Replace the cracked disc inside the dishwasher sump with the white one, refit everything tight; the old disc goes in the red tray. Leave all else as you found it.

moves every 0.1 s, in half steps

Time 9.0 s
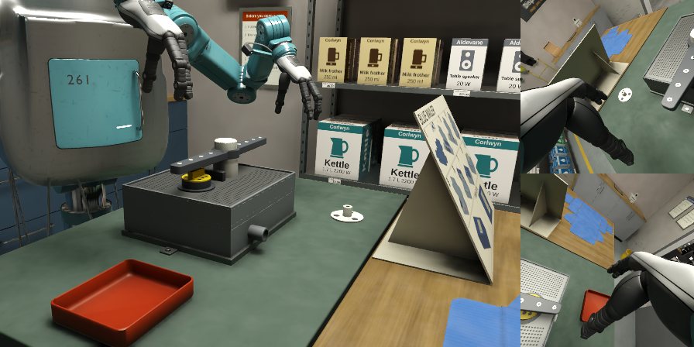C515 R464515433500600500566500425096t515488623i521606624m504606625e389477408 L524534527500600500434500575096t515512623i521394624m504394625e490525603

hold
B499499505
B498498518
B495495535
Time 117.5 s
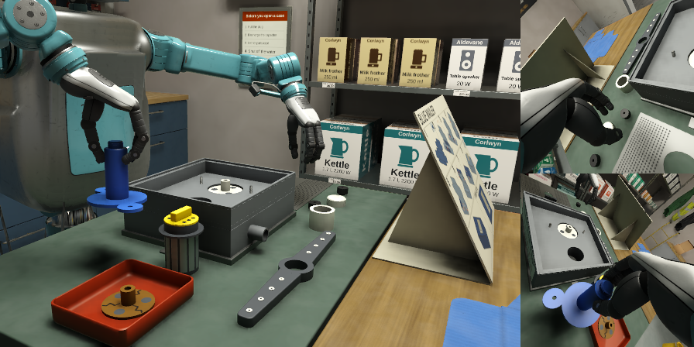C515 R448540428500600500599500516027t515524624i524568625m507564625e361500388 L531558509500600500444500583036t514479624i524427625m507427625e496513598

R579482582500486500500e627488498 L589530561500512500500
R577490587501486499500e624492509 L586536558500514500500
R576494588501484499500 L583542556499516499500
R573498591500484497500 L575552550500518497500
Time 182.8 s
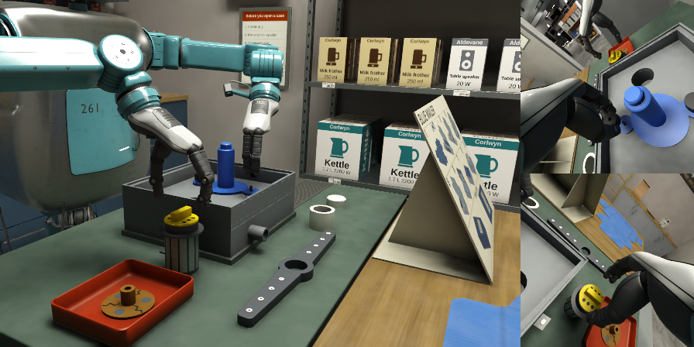C515 R472555420500600500588500453068t515505624i523588626m506588625e388506390 L499557471500600500508500600020t515471624i524437626m506436625e503506566

L496520499
hold
hold
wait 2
L501502501
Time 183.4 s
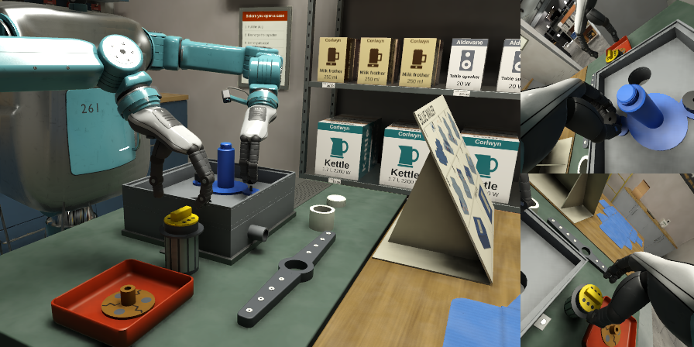C515 R472555420500600500588500453068t515505624i523588626m506588625e388506390 L499559471500600500508500600020t516472624i524437626m506436625e503507566

L501504501
L500508500
L500508500
L500508500t501486497
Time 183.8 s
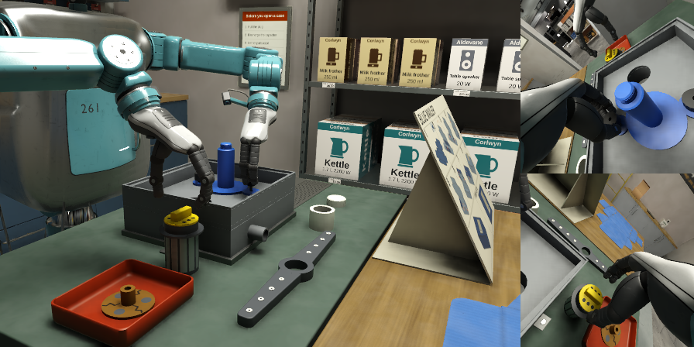C515 R472555420500600500588500453068t515505624i523588626m506588625e388506390 L499561471500600500508500600020t516472624i524437626m506436625e503508566

L500508500
L500510500
L500508500
L500508500
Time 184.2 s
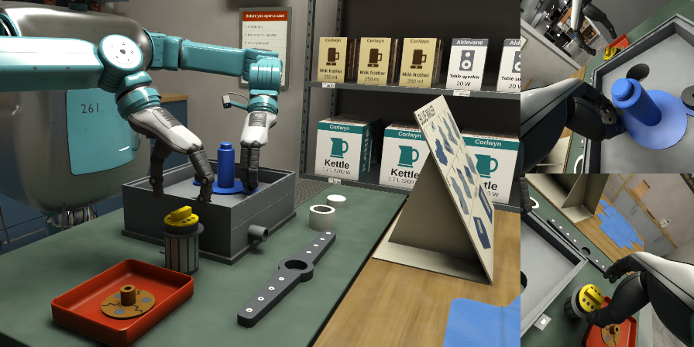C515 R472555420500600500588500453068t515505624i523588626m506588625e388506390 L499563471500600500508500600020t516472625i524437626m506436625e503509566

L500506500
hold
hold
L500502500500534500500
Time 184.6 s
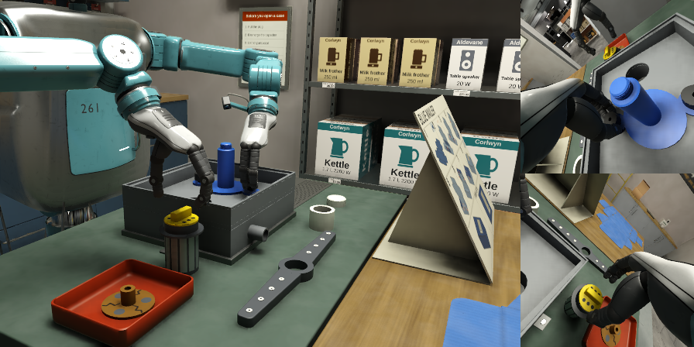C515 R472555420500600500588500453068t515505624i523588626m506588625e388506390 L499563471500600500510500599020t516472625i524437626m506436625e503509566

L500502500500570500500
L500502500500570500500t500492498i499505499m500503499
L500498500500540500500t500499500i500501500m500501500
L500496500t500501500i500499500m500499500
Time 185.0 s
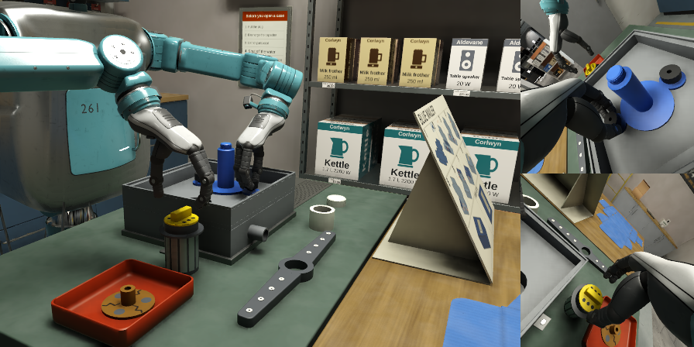C515 R472555420500600500588500453068t515505624i523588626m506588625e388506390 L499563471500600500547500588022t516473625i524436626m506436625e502512561

Lt500502500i500499500m500498500
L499496496t500502500i500498500m500498500
L493492487t500502500i500498500m500497500
L492492483t499506499i500492499m500493499
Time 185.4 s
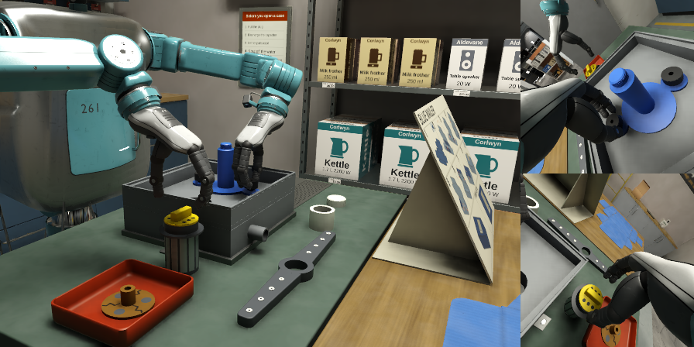C515 R472555420500600500589500453068t515505624i523588626m506588625e388506390 L499562470500600500547500588028t516477625i524434626m506433625e502512560

L494494489t499505499m500494500
hold
Lt499498499
hold
Lt499496499
Li499500500
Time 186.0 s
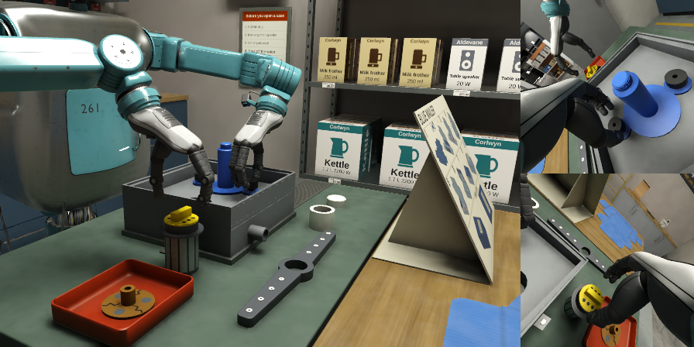C515 R472555420500600500588500453068t515505624i523588626m506588625e388506390 L498561469500600500547500588040t515483624i524427625m506427625e502511559

L503500494t500495499
L510500484
L511500475t500494500
L504500467
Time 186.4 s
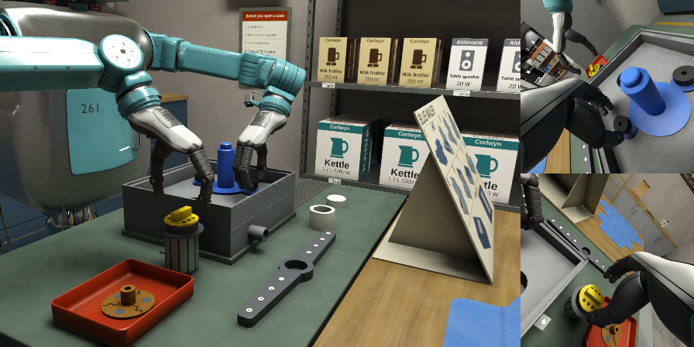C515 R472555420500600500588500453068t515505624i523588626m506588625e388506390 L500561465500600500547500588041t514484624i523427625m506427625e501512556

L489500469t500492500
L476500476t502491499e497494480
L469502489e500494494
L467504504t505495500e503496508
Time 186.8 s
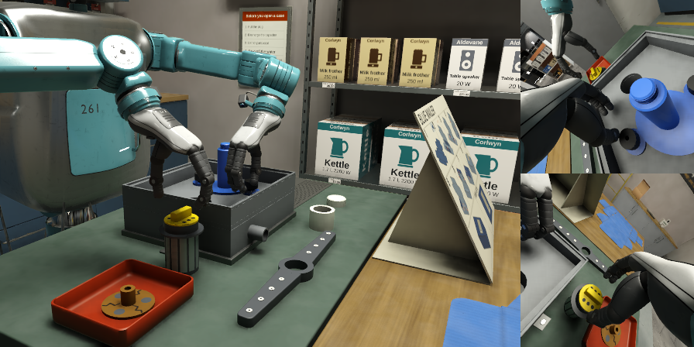C515 R472555420500600500588500453068t515505624i523588626m506588625e388506390 L496561461500600500547500588032t511475623i523427625m506427625e500511552

L472504517t507498501
L483504528t506501501
L496502530t504504501
L510502530t502506501
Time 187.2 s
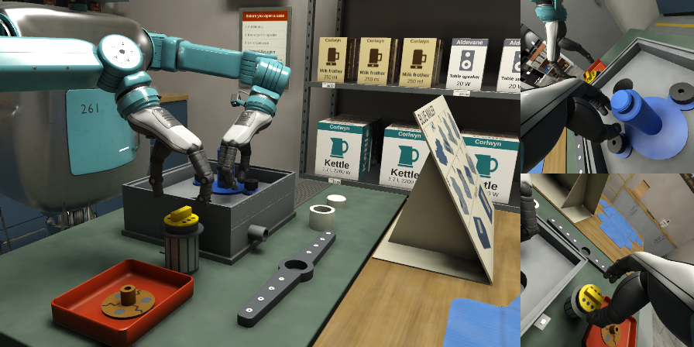C515 R471555420500600500588500453068t515505624i523588626m506588625e388506390 L492561466500600500547500588028t518471623i523427625m506427625e501510556

L521504524t501509501
L531504514t498510501
L534504500t495510501
L531504486t493508501
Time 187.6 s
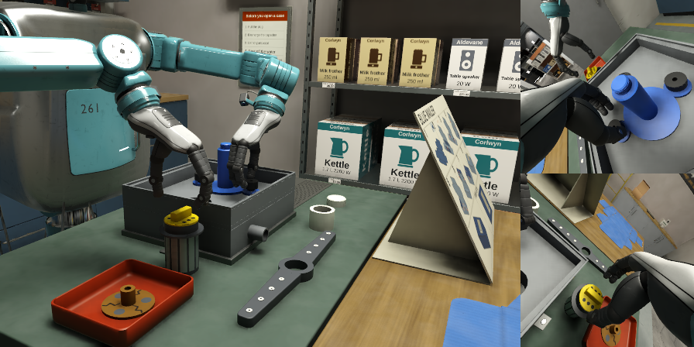C515 R471555420500600500589500453068t515505624i523588626m506588625e388506390 L498561468500600500547500589040t521482625i523427625m506427625e502511559

L521504476t491504500
L507502468t492499500
L492500469t494496500
L480500477t498494500
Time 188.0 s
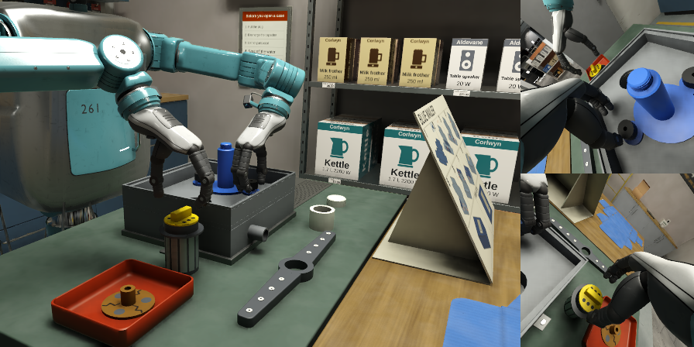C515 R472555420500600500588500453068t515505624i523588626m506588625e388506390 L499562463500600500547500588044t509486625i523427625m506427625e501512553

L473500487t501493500
L469500500t505492500
L469500511t508493500e504494516
L477502525t512496500e507494527
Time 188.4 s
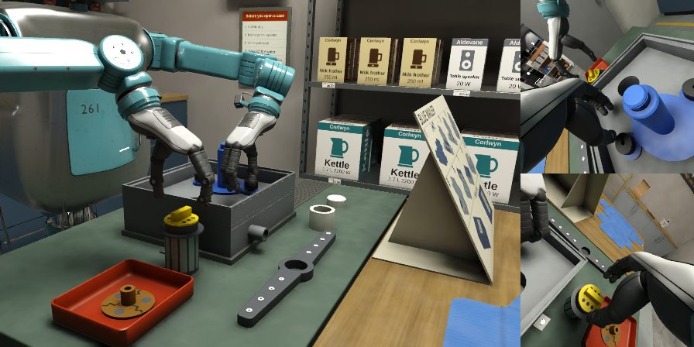C515 R472555420500600501588500453068t515505624i523588626m506588625e388506390 L493561462500600500547500588031t507473623i523427625m506427625e501511553

L489504534t514501501e507496533
L505504534t510506501
L521504527t506509501
L530504516t502510502
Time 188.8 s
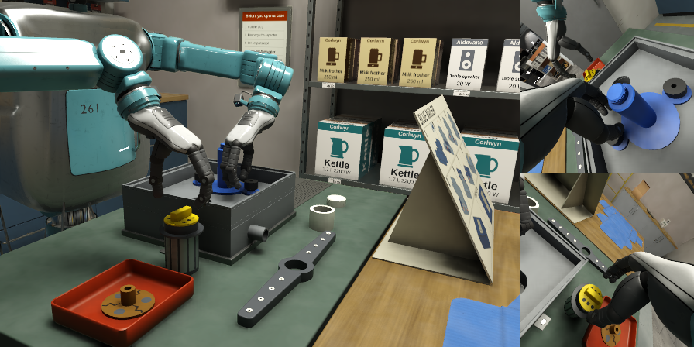C515 R472555420500600500589500453068t515505624i523588626m506588625e388506390 L494561468500600500547500588032t523475623i523427625m506427625e502511559

L528504506t497509501
L520502500t495507501
Lt493504501
L504502499t493501500
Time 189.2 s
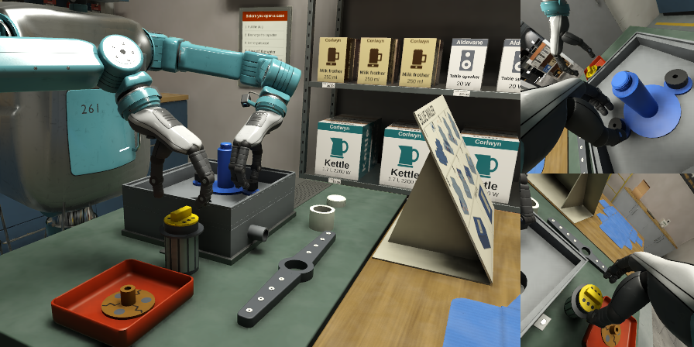C515 R472555420500600500588500453068t515505624i523588626m506588625e388506390 L498562468500600500547500588042t518484625i523427625m506427625e502511559

Lt494499500
Lt496498500
Lt497497500
Lt498496499
Lt499495499
L503500494t500494499
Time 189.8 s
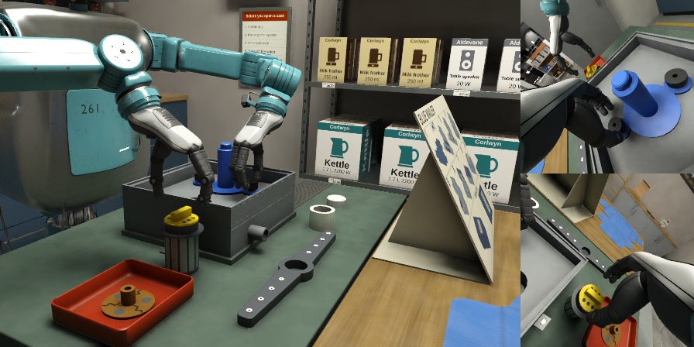C515 R472555420500600500589500453068t515505624i523588626m506588625e388506390 L498562469500600500547500588041t514483625i523427625m506427625e502511559

L510498484
L511498475t500494499
L503498469t500493499
L490500470t501493499
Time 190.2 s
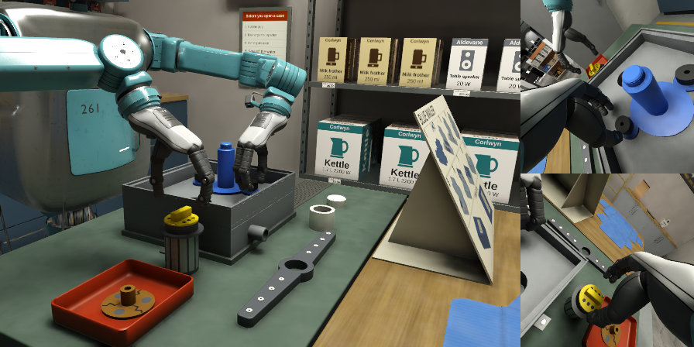C515 R472555420500600500588500453068t515505624i523588626m506588625e388506390 L500562465500600500547500588040t512482624i523427625m506427625e501511554

L479500476t503493500
L470500487
L467502501t506495500
L470502515t507498500
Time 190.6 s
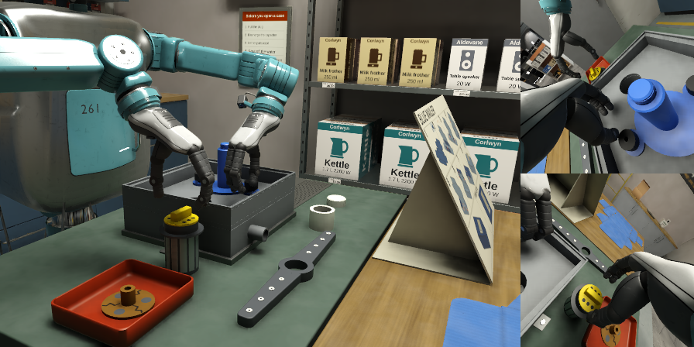C515 R472555420500600500588500453068t515505624i523588626m506588625e388506390 L496562461501600500547500588033t510475624i523427625m506427625e500511552

L479502527t508502501
L494502531t505504501e506494531
L508504528t503506501e506494528
L521504524t501509501
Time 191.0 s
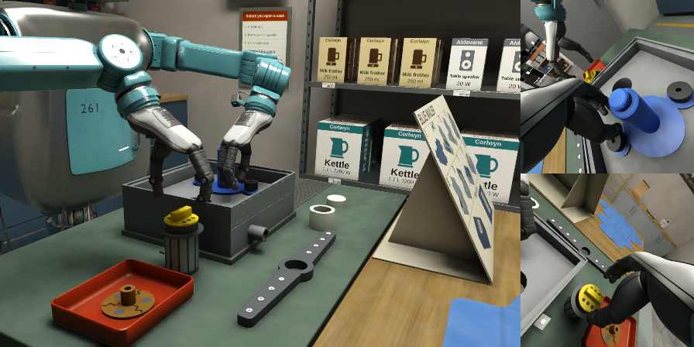C515 R471555420500600500588500453068t515505624i523588626m506588625e388506390 L493562467500600500547500588030t520472624i523427625m506427625e502510558

L530502513t498509501
L530502504t495509501
L520500500t493507501
L508500497t492503500
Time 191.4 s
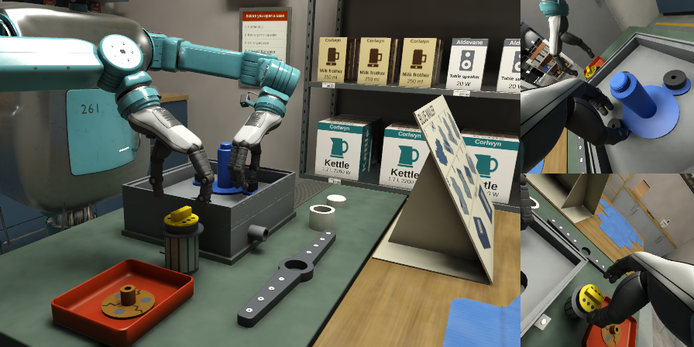C515 R472555420500600500589500453068t515505624i523588626m506588625e388506390 L498562469500600500547500588041t519483625i523427625m506427625e502511559

L503500497t494500500
Lt496499500
Lt498497500
hold
Lt500496499
Lt501495499
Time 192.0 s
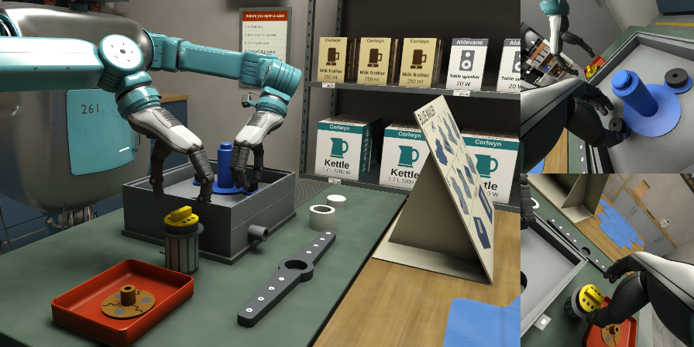C515 R472555420500600500588500453068t515505624i523588626m506588625e388506390 L498562469500600500547500588041t513483625i523427625m506427625e502511559

L503500494t501495499
L510500484t501495499
L509500475t501494499
L503500469
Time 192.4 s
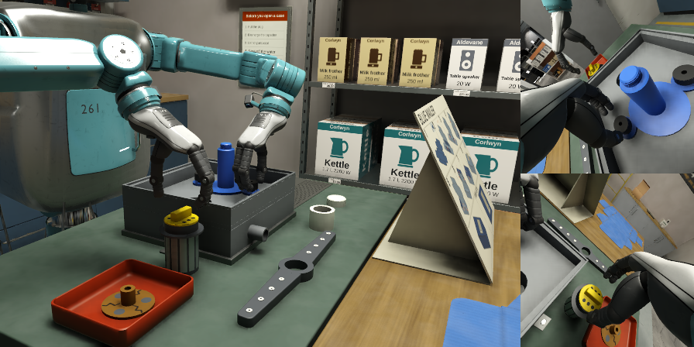C515 R472555420500600500588500453068t515505624i523588626m506588625e388506390 L500562465500600500547499588040t513483624i523427625m506427625e501511556

L490500470t502493500
L476500476t503492500
L469500489t504493500
L466502503t506495500
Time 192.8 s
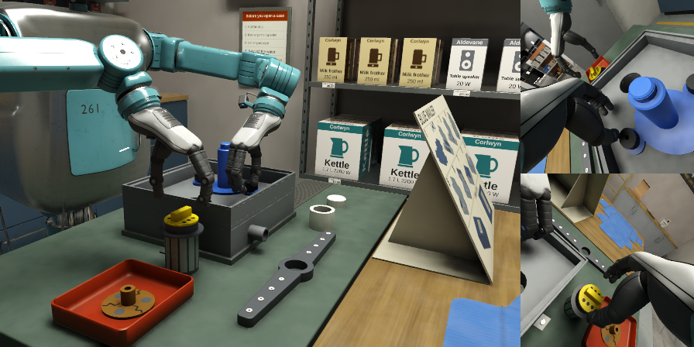C515 R472555420500600500588500453068t515505624i523588626m506588625e388506390 L496562461500600500547500588032t510475624i523427625m506427625e500511552

L472498511t508498500
L484488510t508502501
L506482511t503504501
L520486526t498504500e506488525
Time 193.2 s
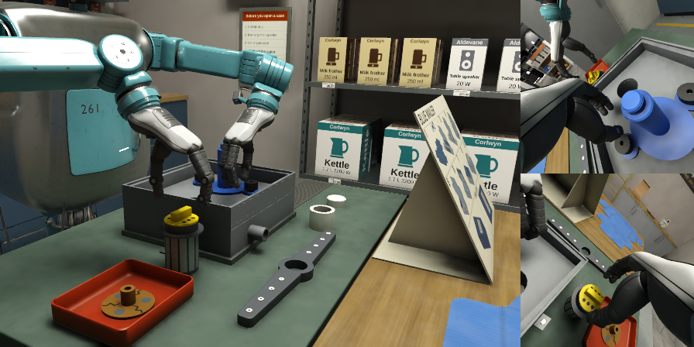C515 R472555420500600500589500453068t515505624i523588626m506588625e388506390 L494559464500600500547500588034t518476624i523427625m506427625e501510554

L528496537t497504500
L530506538
L522516528
L510522513
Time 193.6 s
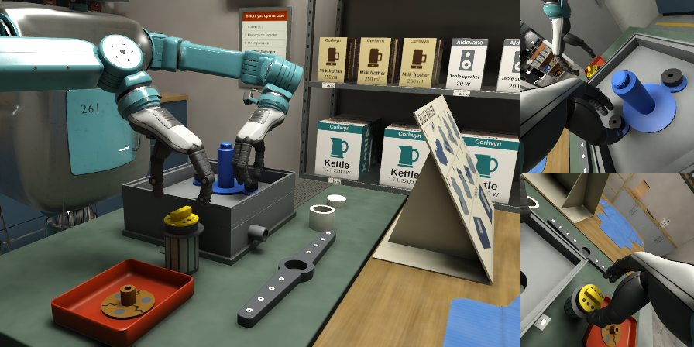C515 R472555420500600500588500453068t515505624i523588626m506588625e388506390 L499561471500600500547500588037t515479624i523427625m506427625e502510561

L503520503500484500500
L500514500500452500500
L500504500500428500500
L499500501500418500500e503488525
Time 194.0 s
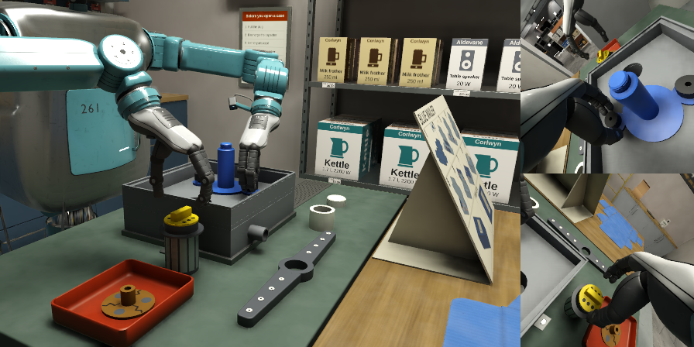C515 R472555420500600500589500453068t515505624i523588626m506588625e388506390 L499563471500600501513499599037t515479624i523427625m506427625e502510565

L497498500500414500500e497520514
L499500499500418500500t500497500i500503500m500504500e493548501
L503500497497448500500t500495500i500504500m500505500
L504502499499480499500i500504500m500505500
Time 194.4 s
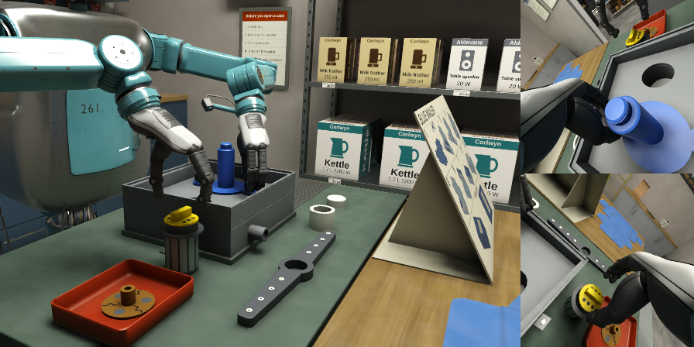C515 R472555420500600500589500453068t515505624i523588626m506588625e388506390 L499563471500600500468500595030t515476624i523430625m506431625e502515566

L503500500500496500500t500496500i500504500m500505500
Lt500496500i500504500m500505500
Lt500496500i500504500m500505500
Lt500501500i500504500m500503500
Li500502500m500500499
Lt501488497i500504499m500506498
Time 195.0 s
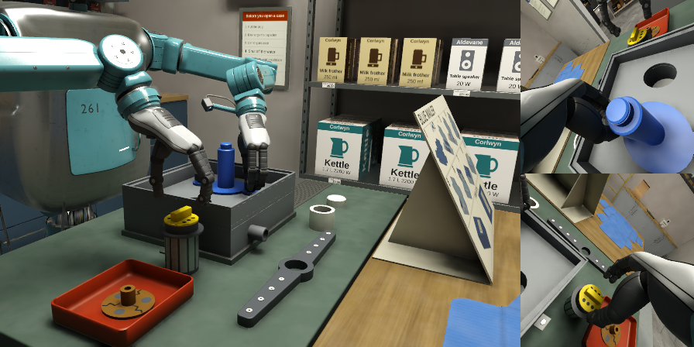C515 R472555420500600500588500453068t515505624i523588626m506588625e388506390 L499563471500600500467500595024t515474624i524435626m506436625e502515566

Lt502476493i499508497m499510496
L499500501500520500500t501479494i499509497m499510496
L497500500500552500500m499511496
L500500500500576500500i498509497
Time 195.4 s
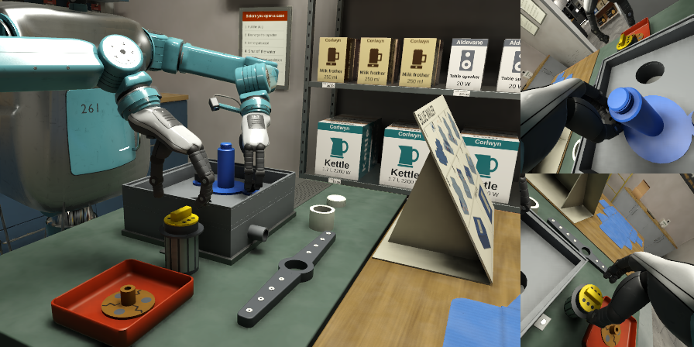C515 R472555420500600500588500453068t515505624i523588626m506588625e388506390 L499564471500600501490499600019t516471624i524436625m505437625e502515567

L500500500500582500500
L499500499500584500500
L499500499499584501500
L497500500499586501500
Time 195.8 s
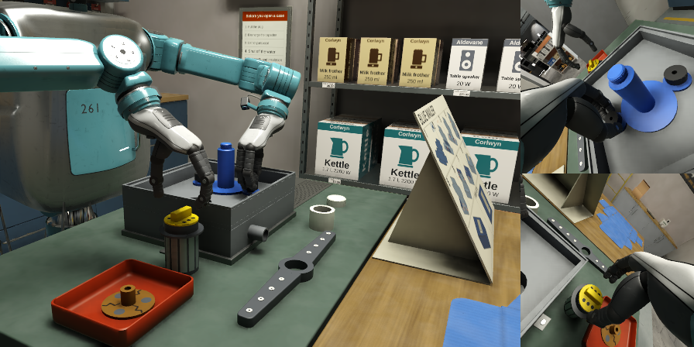C515 R472555420500600500588500453068t515505624i523588626m506588625e388506390 L500564471500600500547500588018t520471624i523435625m505439625e501516562

L497500500500586500500t495480493i499511497
L496500501500586500500t494477492i499512496m501510495
L497500503500584500500t494475491i499514496m501511495
L497500503500564500500t493474490i499515495m501512494
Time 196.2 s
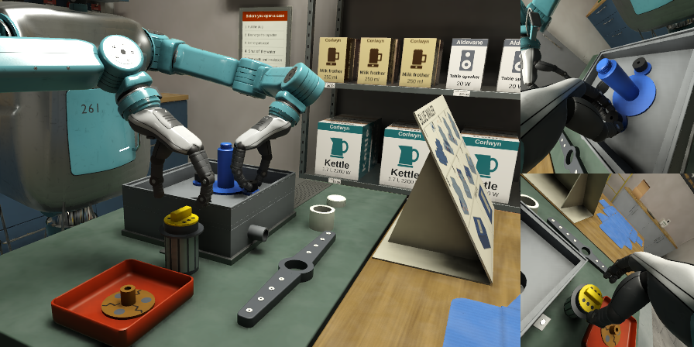C515 R472555420500600500588500453068t515505624i523588626m506588625e388506390 L500564470499600499587501549018t522470624i524435625m505440625e498516547

L499500501500490500500
Lt491474490m500511495
hold
hold
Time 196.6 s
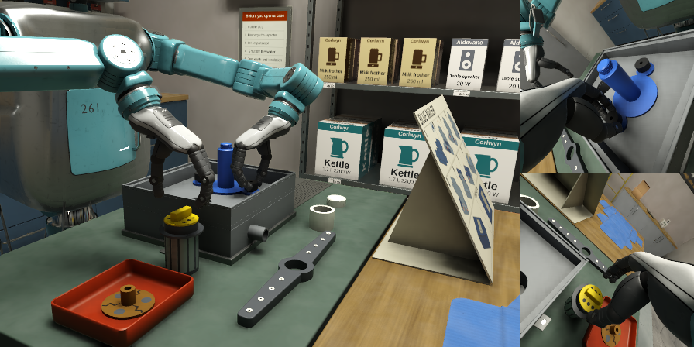C515 R472555420500600500588500453068t515505624i523588626m506588625e388506390 L500564470499600499582501558018t519471624i525436625m505439625e498517548

hold
L500498500501502499500t494479492i498511497m500510495
Lt497492498i499504499m500504498
Lt500501500i500499500m500499500
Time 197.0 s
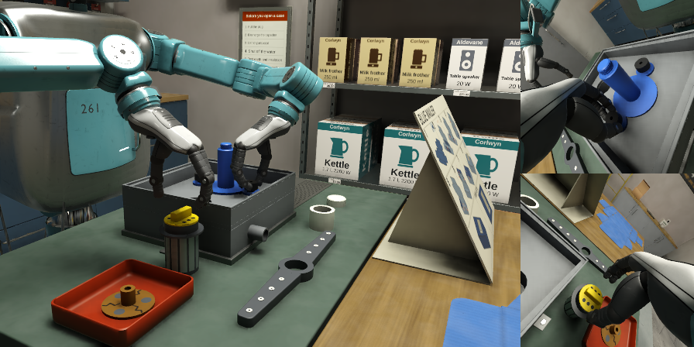C515 R472555420500600500588500453068t515505624i523588626m506588625e388506390 L500563470500600500582500557020t519472624i524435625m505438625e498517548

Lt500501500
L499498501t499501500i500499500m500498500
L497496503t499502500i500498500m500498500
L497488503t499504500i500495500m500494500
L499478501t498507500i500493500m501489500
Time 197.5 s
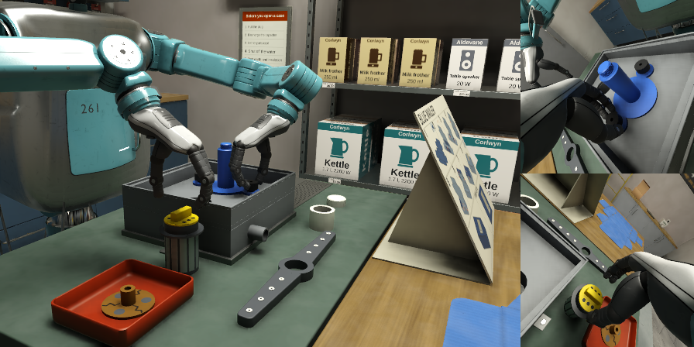C515 R472555420500600500588500453068t515505624i523588626m506588625e388506390 L499563471500600500582500557025t519474625i525433625m505436626e498517548

L500474500t497505500i499496500
L500474500i499498500m501496500
L500482500t498500500
hold
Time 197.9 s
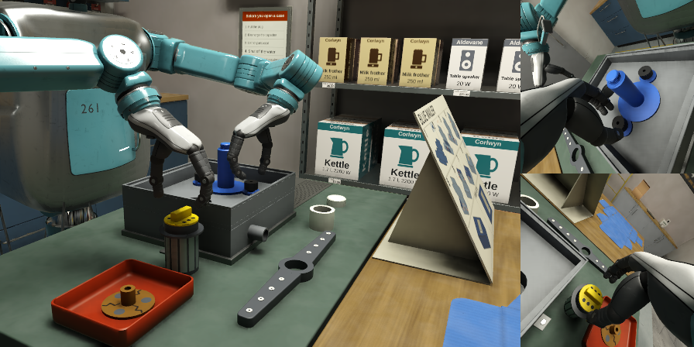C515 R472555420500600500588500453068t515505624i523588626m506588625e388506390 L499557471500600500582500557037t516480625i524428625m506426626e499514548

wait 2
Lt500501500i500498500m500501499
Lt500508501i499490502m499510495
Lt500519501i496479501m499522479
Lt500527499i495473498m500527460
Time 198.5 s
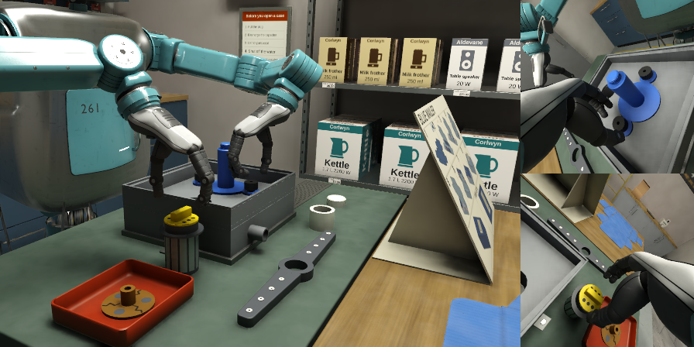C515 R472555420500600500588500453068t515505624i523588626m506588625e388506390 L499557471500600500582500557045t515488626i522416627m506439617e499514548

Lt500525498i494478497m500518461
Li495488497m501505474
Lm501500489
Lm500500495
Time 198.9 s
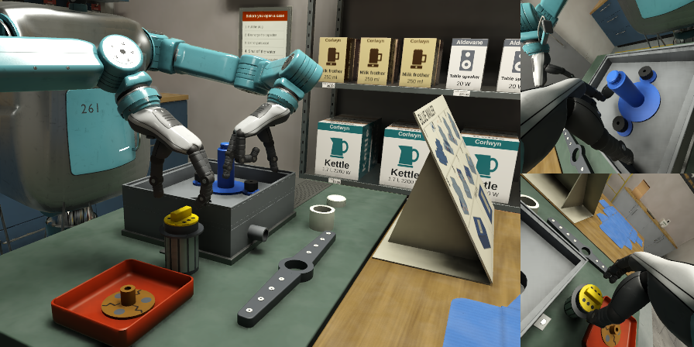C515 R472555420500600500588500453068t515505624i523588626m506588625e388506390 L499557471500600500582500557071t515512623i516395624m506456577e499514548

hold
hold
L501486501
L501470501500498500500t500492502i500509502e506478503
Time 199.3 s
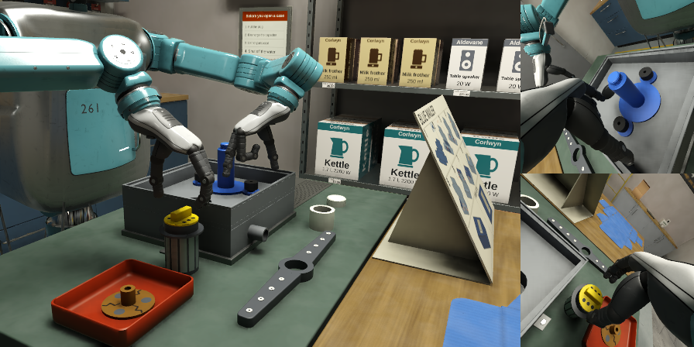C515 R472555420500600500588500453068t515505624i523588626m506588625e388506390 L499556471500600500582500557071t515512623i515395624m506456574e499514548

L501458501500490500500t500486502i500515502
L501454504500478500500t500484501i500517501
L501460510500470500500t500488500
L504468518500464500500t500497500
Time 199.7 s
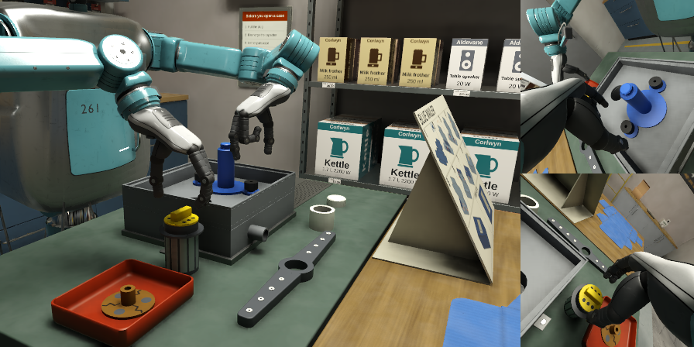C515 R472555420500600500589500453068t515505624i523588626m506588625e388506390 L499547472500600500572500570045t516495625i515413625m506456574e501509553

L506478525500462500500t500499500i500502500
L508482531500460500500t500498500
L510490538500462500500
L510496544500462500500
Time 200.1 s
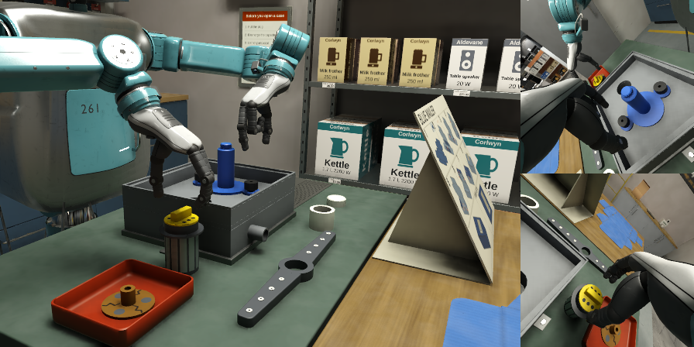C515 R472555420500600500589500453068t515505624i523588626m506588625e388506390 L501544479500600500549500587043t516493625i515414625m506456574e503508565

L512502550500462500500e500492574
L514506554500460500500
L514510557500460500500
L512514558500462503500
